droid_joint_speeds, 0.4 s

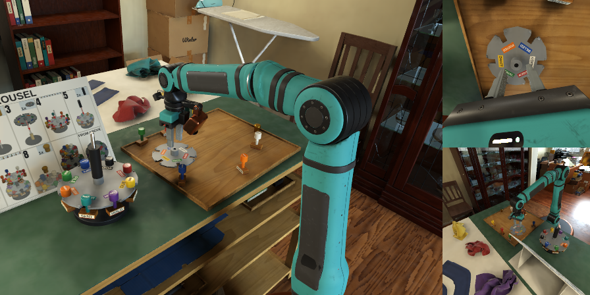R joints -1 4 103 0 73 158, 691 7 889, 0 0 -100, 38 -92 0, 42. Camera -179 600 1523, 62 -58 -53, -65 -76 7

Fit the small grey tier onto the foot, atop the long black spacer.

[0.00, 0.01, 0.03, 0.00, -0.05, 0.00, 0.62]
